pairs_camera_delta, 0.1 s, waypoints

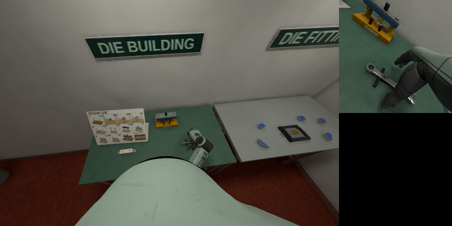R 179 226 927, -1 58 82, -11 -81 57, 113, tips 20 -10 148, 30 121 150, 8 123 150, -13 48 80. Base. Head -6 52. Camera 918, 0 -61 -79

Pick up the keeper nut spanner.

position x=+0 y=+5 z=+5 rotation rx=-0.2 ry=+0.7 rz=+0.9 grip=-24 thumb thumb_x=-1 thumb_y=+13 thumb_z=+0 index index_x=+0 index_y=-12 index_z=+0 middle middle_x=+0 middle_y=-14 middle_z=+0 ring ring_x=+0 ring_y=+0 ring_z=-1
